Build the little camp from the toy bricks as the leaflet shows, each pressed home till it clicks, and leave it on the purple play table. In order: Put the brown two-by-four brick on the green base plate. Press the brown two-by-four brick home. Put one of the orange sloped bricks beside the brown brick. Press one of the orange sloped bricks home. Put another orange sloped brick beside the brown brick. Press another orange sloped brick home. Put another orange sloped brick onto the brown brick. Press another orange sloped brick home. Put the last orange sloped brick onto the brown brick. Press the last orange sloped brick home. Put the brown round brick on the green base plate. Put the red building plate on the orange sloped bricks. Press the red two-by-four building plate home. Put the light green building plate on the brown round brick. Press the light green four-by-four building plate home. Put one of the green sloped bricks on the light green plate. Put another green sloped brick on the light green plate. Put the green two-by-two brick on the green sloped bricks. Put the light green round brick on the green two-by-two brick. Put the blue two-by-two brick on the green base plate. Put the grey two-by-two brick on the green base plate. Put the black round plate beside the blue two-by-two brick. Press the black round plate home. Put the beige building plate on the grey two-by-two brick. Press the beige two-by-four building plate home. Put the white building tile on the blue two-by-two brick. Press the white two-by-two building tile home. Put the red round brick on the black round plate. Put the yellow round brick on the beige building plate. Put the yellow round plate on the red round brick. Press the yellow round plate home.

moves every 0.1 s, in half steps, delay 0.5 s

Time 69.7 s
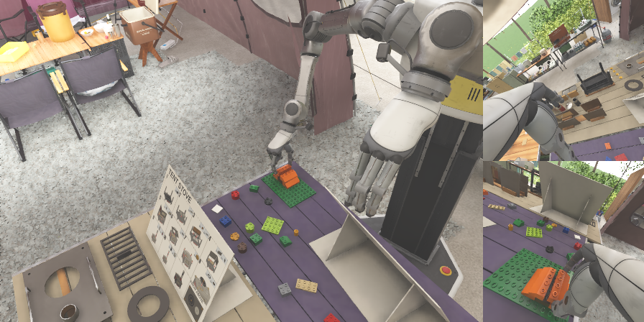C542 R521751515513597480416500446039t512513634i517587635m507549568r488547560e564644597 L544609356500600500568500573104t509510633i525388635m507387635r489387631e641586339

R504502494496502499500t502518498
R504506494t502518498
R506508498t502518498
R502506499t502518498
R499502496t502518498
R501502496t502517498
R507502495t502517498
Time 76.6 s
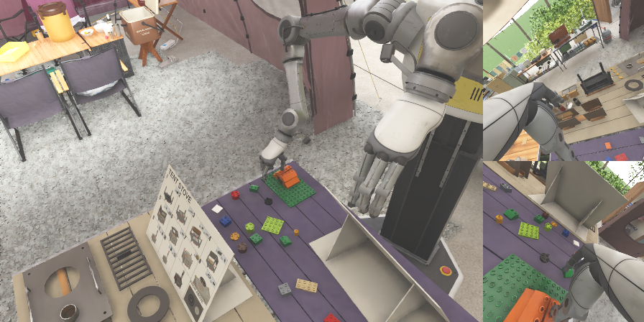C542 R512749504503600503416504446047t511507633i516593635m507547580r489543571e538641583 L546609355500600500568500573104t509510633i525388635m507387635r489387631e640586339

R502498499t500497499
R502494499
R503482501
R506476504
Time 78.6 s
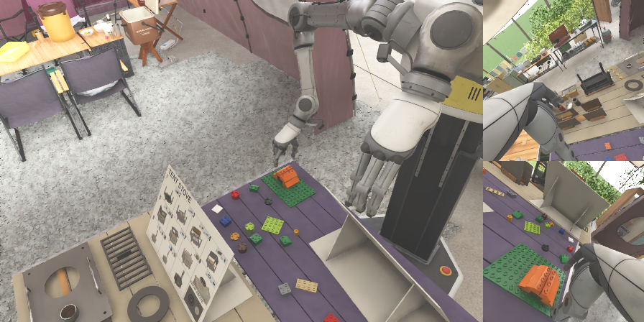C542 R524743518497600498416497446049t511506634i516596635m507547580r489543571e549632594 L545609356500600500568500573104t509510633i525388635m507387635r489387631e641586339

R498524482503496497500t500505500i500496500
R500522487503496497500t500500501i500499500
R501520496t500499500
R502518499t500502500i500498500
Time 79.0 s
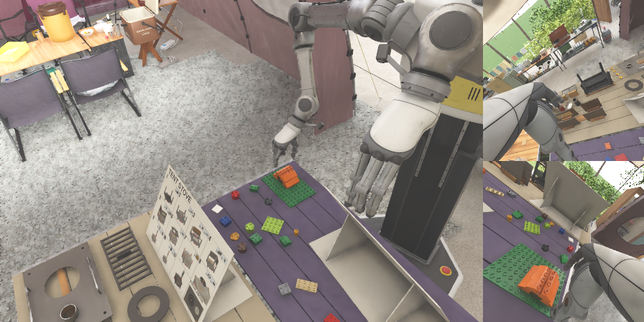C542 R524743518498600498416497446050t511506634i516597635m507547580r489543571e550632594 L544610356500600500568500573104t509510633i525388635m507387635r489387631e641586339

R504516501t501506500i500494500
R503514501t502509500i500491500
R502510499t501503500i500495500
Ri500498500
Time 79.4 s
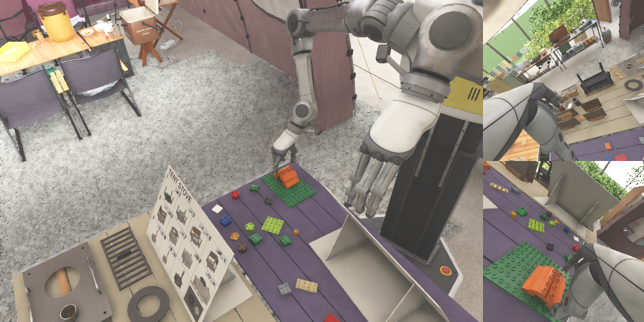C542 R523749514501600500417501444047t512508634i516594635m507547580r489543571e548637591 L544610355500600500568500573104t509510633i525388635m507387635r489387631e641586339

Rt500508500i501492500m500500498r500500498
Rt500515499i501485499m500500496r500500497
Rt501517498i502483498r500500497
Rt501518498i502483498m500500497r500500497
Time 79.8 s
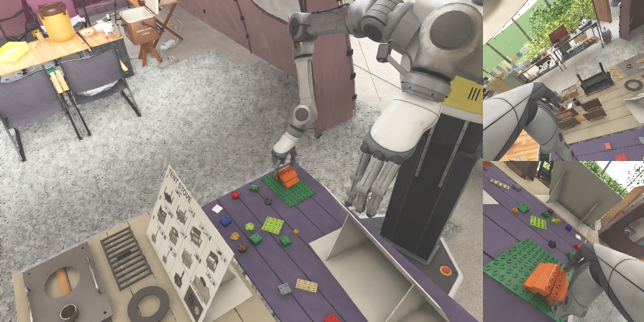C542 R523752514501600500417501444040t512512634i516589635m507547580r489543571e549641591 L545609356500600500568500573104t509510633i525388635m507387635r489387631e641586339

Rt501518498m500500497r500500497
Rt501518498i501483498m500500497r500500497
Rt501517498m500500497r500501497
Rt501517498m500500497r500501497
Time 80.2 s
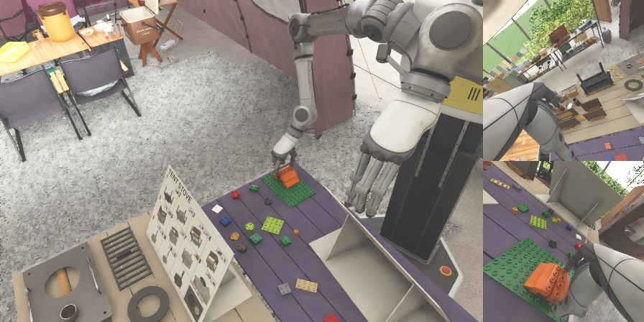C542 R523753514501600500417501444038t512513634i516587636m507547577r489543569e549641591 L544610356500600500568500573104t509510633i525388635m507387635r489387631e641586339

R503498501t501517498m500500497r500501497
R503494501t501517498m500500497r500501497
R503490501t501517498m500501497
R502490499t501517498r500501499
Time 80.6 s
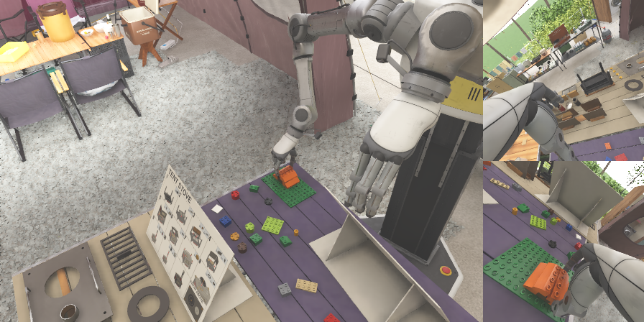C542 R523753514501600500417501444038t512513634i517587636m507547573r489544565e549641591 L545610356500600500568500573104t509510633i525388635m507387635r489387631e641586339

Rt501517498m500501499r500501499
R502498499t501517498
Rt501517498
Rt501517498
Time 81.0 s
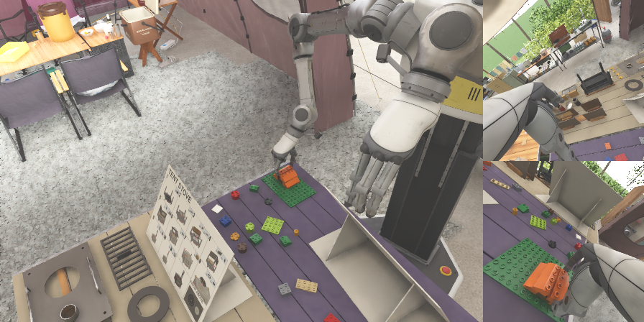C542 R523752514501600500417501444038t512513634i517587636m507547569r489545561e549641591 L544610356500600500568500573104t509510633i525388635m507387635r489387631e641586339

R499500498498504501500t501517498
R495502498497506499500t501517498
R497506499497504499500t501517498
R500506500t501517498
R500504500t501517498
R499502498t501518498
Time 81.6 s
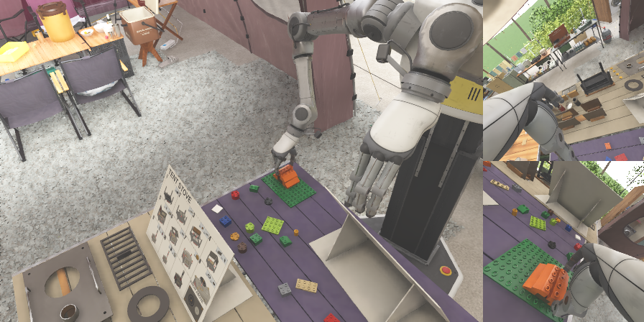C542 R523751514501600500417501444038t512513634i517587636m507548568r489546560e549640591 L544610356500600500568500573104t509510633i525388635m507387635r489387631e641586339

R503502497t501518498e492502494
R508502497t501518498
R507500502t501518498
R506500506t501517498
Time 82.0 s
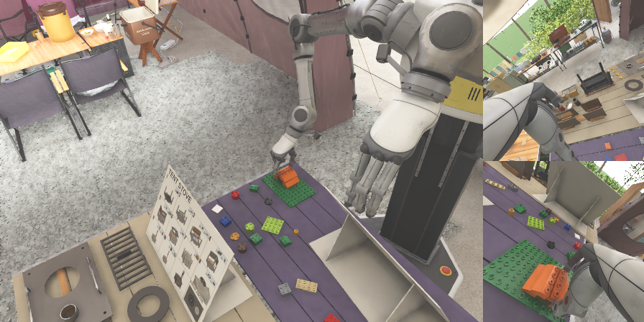C542 R522753514501600499416500446038t512513634i517587636m507548568r489546560e550642591 L544610355500600500568500573104t509510633i525388635m507387635r489387631e641586339

R501500508t501517498
R498500505t501517498
R498500501t501517498
R501500497t501518498
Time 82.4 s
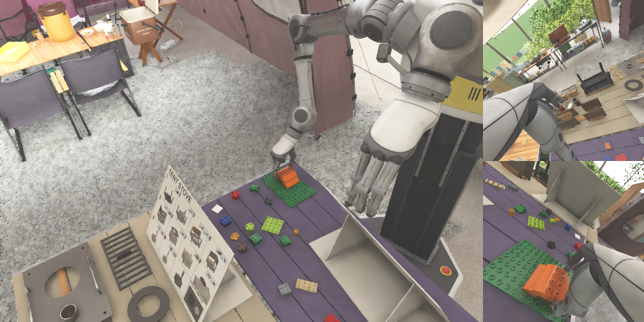C542 R522753513501600499416500446038t512513634i517587636m507548568r489546560e549642590 L544610356500600500568500573104t509510633i525388635m507387635r489387631e641586339

Rt501518498
Rt501518498
Rt501518498
Rt501518498
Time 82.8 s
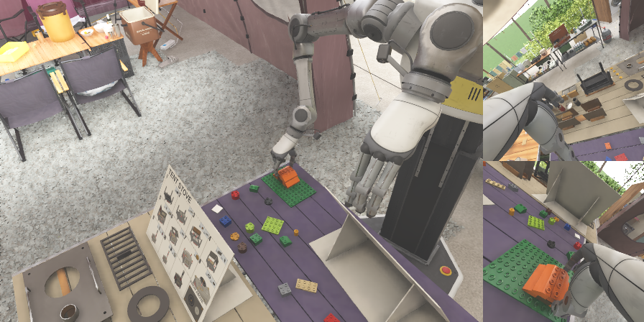C542 R522753514501600499416500446038t512513634i517587636m507548568r489546560e549642591 L545610355500600500568500573104t509510633i525388635m507387635r489387631e641586339

Rt501513499i501487499
Rt500504500i500496500
Rt500499500i500501500
R502498499
R502496499i500501500
R502478499t500499500
R499462498t499498500i500503500
R487466488
R473482478499500504500i500503500m500499505r500498504
R464496470m500499506r500499506
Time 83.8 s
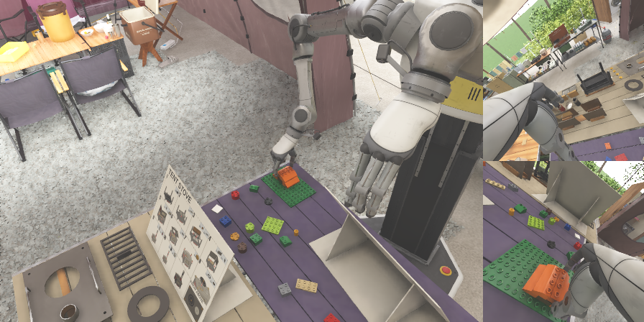C542 R522753514501600499416500446041t512511634i517589636m507548568r489546560e549642590 L544610355500600500568500573104t509510633i525388635m506387635r489387631e641586339

R467502471499500504500m500500506r500499506e478516478
R481508481m500500506r500499506
R494512494m500500506r500499505
R503516501
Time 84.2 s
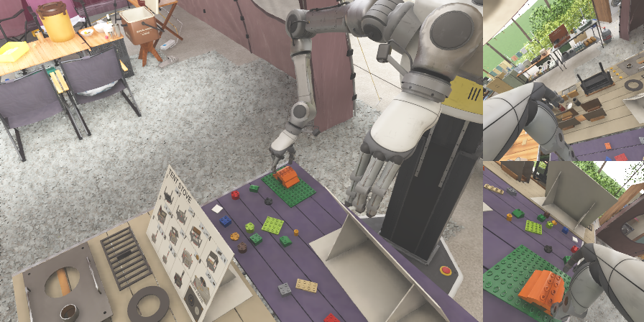C542 R520747512501600499416500446045t512509634i517592636m507548568r489546560e547638591 L545609356500600500568500573104t509510633i525388635m507387635r489387631e641586339

R505516502m500500502
R505522502
R503526501
R503530501
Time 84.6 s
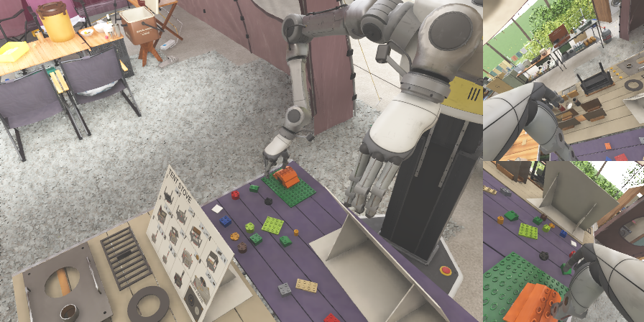C542 R514749507498600498416498446045t512509634i516593636m507547577r489544568e543640587 L544610355500600500568500573104t509510633i525388635m507387635r489387631e641586339

R505536502t500499501
Rt500500501
hold
hold
